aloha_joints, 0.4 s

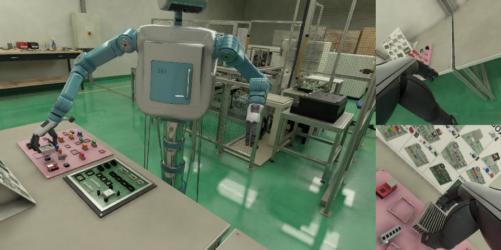R joints -21 64 -14 91 15 -34 73, 326 -545 60, 1 -1 -100, 86 -52 2, 50, tips 15 14 124, 23 78 125, 6 78 125. L joints -44 37 33 144 41 -67 14, 256 376 229, 0 0 -100, -100 0 0, 96, tips 15 12 123, 21 -106 124, 4 -106 125. Torso joints 505. Base. Camera 1157 281 622, -91 -16 -38, -20 98 6
[-0.776, 0.647, 0.576, 2.507, 0.716, -1.173, 0.249, 1.00, 0.015, 0.012, 0.123, 0.021, -0.106, 0.124, 0.004, -0.106, 0.125, -0.363, 1.124, -0.243, 1.590, 0.263, -0.587, 1.272, 0.52, 0.015, 0.014, 0.124, 0.023, 0.078, 0.125, 0.006, 0.078, 0.125, 0.505, 0.000, 0.000, 0.000]

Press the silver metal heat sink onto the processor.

[-0.776, 0.648, 0.581, 2.510, 0.720, -1.176, 0.250, 1.00, 0.015, 0.012, 0.123, 0.021, -0.106, 0.124, 0.004, -0.106, 0.125, -0.173, 0.958, -0.355, 1.738, 0.144, -0.881, 1.263, 0.37, 0.018, 0.050, 0.114, 0.022, 0.059, 0.121, 0.006, 0.060, 0.120, 0.503, 0.000, 0.000, 0.000]
